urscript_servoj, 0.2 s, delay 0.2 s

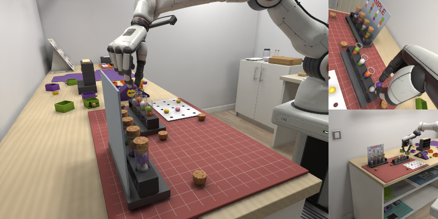R joints 38 41 59 15 79 -97, 710 -330 123, 2 1 -100, 90 44 3, 5, tips 22 48 177, 23 85 178, 9 64 89, -15 60 80, -31 59 72. Torso joints 427. Camera 1007 302 277, -52 -78 -35, -83 56 -2
servoj([0.6564, 0.7114, 1.0227, 0.2667, 1.3720, -1.6977])
rq_move(246)
set_thumb([0.022, 0.048, 0.177])
set_index([0.023, 0.085, 0.178])
set_middle([0.009, 0.064, 0.089])
set_ring([-0.015, 0.060, 0.080])
set_little([-0.031, 0.059, 0.072])
set_torso([0.427])

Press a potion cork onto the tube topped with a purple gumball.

servoj([0.6582, 0.7290, 0.9806, 0.2512, 1.3979, -1.6923])
rq_move(216)
set_thumb([0.021, 0.034, 0.177])
set_index([0.022, 0.099, 0.178])
set_middle([0.009, 0.060, 0.096])
set_ring([-0.015, 0.059, 0.086])
set_little([-0.031, 0.057, 0.077])
